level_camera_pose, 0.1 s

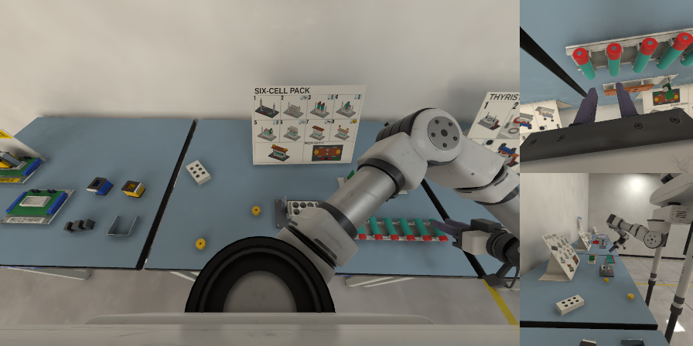R 542 512 197, -2 73 68, -100 4 -7, 32. Base. Head 0 53. Camera 1411, 0 80 60, 100 0 0
R636628299498573568400504493032 B500500500 E500500

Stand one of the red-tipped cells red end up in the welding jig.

R642630298501571571400501500032 E500499
